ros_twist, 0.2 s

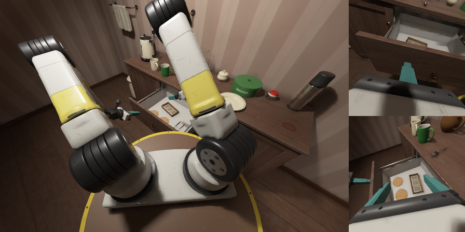R 610 -69 875, 65 45 -61, 57 -82 0, 107. L 587 231 728, 56 -56 -62, -71 -71 0, 0. Camera -57 -4 1400, 66 -5 -75, -7 -100 0

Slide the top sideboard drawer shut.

right_twist: {linear: {x: -0.003, y: -0.006, z: 0.000}, angular: {x: 0.00, y: 0.00, z: 0.00}}
right_gripper: {position: 0.107}
left_twist: {linear: {x: 0.000, y: 0.000, z: 0.000}, angular: {x: 0.00, y: 0.00, z: 0.00}}
left_gripper: {position: 0.000}
